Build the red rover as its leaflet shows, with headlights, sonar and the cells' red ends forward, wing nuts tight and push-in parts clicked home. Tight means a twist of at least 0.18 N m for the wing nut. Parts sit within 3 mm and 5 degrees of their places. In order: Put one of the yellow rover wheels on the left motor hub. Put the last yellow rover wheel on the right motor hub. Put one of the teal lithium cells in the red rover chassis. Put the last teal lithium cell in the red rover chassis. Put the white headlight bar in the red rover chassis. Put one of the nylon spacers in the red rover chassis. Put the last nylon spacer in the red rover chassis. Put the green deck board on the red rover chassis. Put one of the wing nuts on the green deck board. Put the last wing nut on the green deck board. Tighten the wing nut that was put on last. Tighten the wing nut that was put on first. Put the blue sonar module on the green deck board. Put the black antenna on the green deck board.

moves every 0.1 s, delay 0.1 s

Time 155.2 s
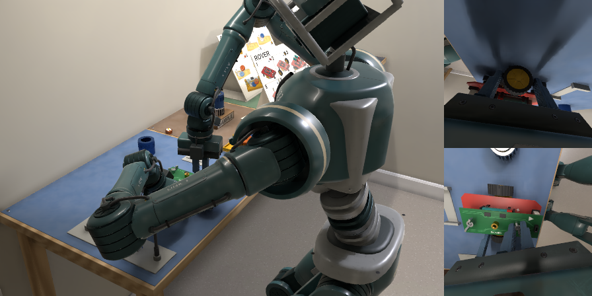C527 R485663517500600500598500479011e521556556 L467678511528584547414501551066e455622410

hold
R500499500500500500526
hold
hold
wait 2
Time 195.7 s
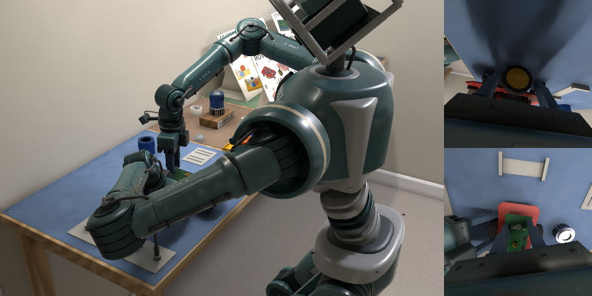C527 R465663529500600500509500600037e517580574 L467678511529584547414501551070e455622410

R500500500501438499500
R500500500501438499500
R500500500500451500500
R500500500500475500500
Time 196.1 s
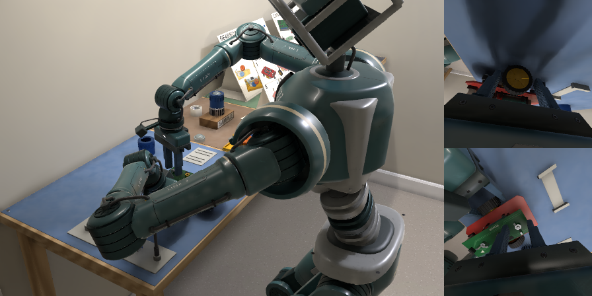C527 R465663528500600500428500569037e517583576 L467678511529584547414501551070e455622410

hold
hold
R500500500500500500500
hold
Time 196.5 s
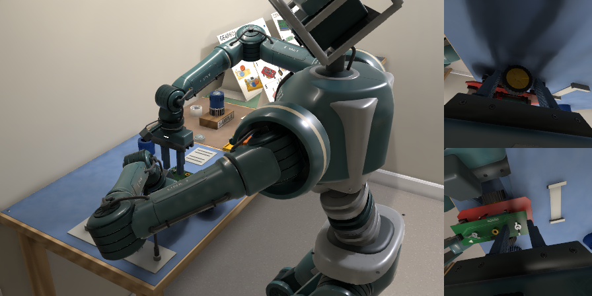C527 R465663528500600500414500551037e518584576 L467678511529584547414501551070e455622410

hold
R500500500500500500463
hold
hold
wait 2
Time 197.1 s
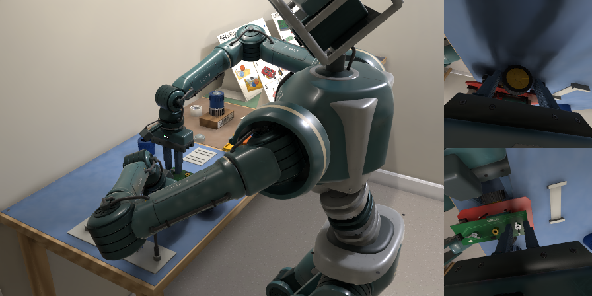C527 R465663528500600500414500551019e518584576 L467678511529584547414501551070e455622410

hold
hold
hold
R500500500500512500500
R500500500500533500500
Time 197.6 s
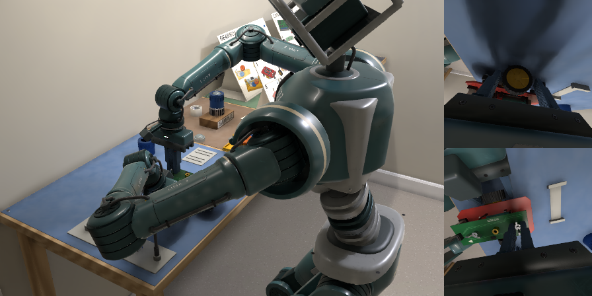C527 R465663528500600500414500551011e518584576 L467678511529584547414501551070e455622410

R500500500499548501500e499492496
R500500500499554501500
R500500500499555501500
R500500500500555500500
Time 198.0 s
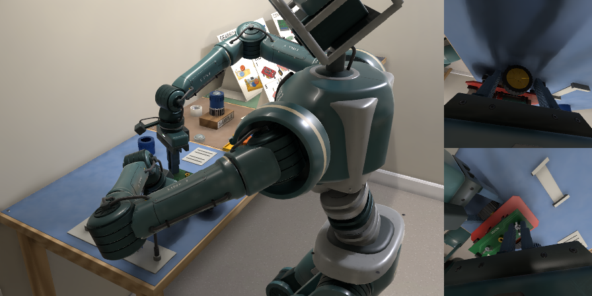C527 R465663529500600500457500590011e518582575 L467678511528584547414501551070e455622410

R500500500500554500500e499490493
R500500500500554501500
R500500500500554501500
R500500500499555501500
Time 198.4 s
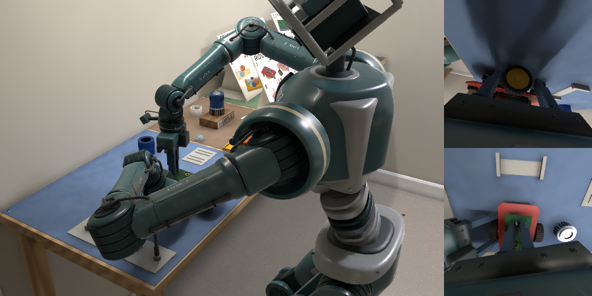C527 R465663529500600501534499594011e517578573 L467678511529584547414501551070e455622410

R500500500499555501500
R500500500499554501500
R500500500499555500500e499487490
R500500500499555501500
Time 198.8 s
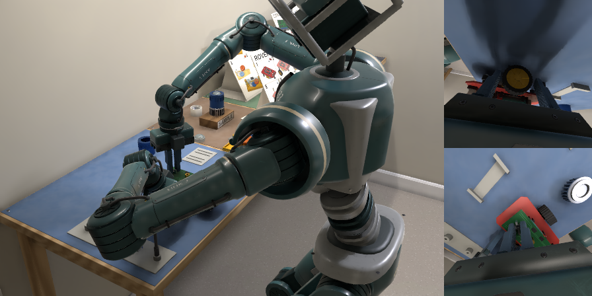C527 R465663529500600500590500543011e517574570 L467678511529584547414501551070e455622410

R500500500500555501500
R500500500500555501500
R500500500500543500500
R500500500500522500500
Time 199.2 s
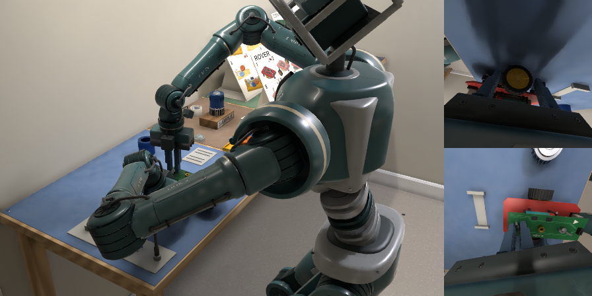C527 R465663529500600500594500466011e517569566 L467678511529584547414501551070e455622410

R500499500500506500500
hold
hold
R500499500500500500526
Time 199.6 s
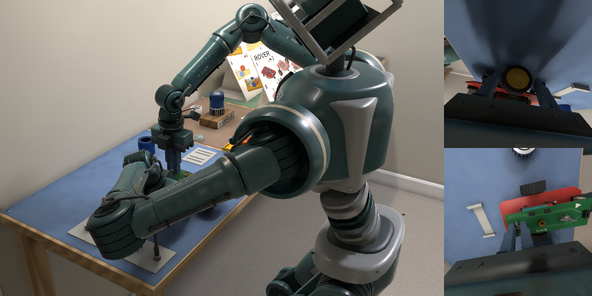C527 R465663529500600500586500448011e517568564 L467678511529584547414501551070e455622410

hold
R500500500
hold
hold
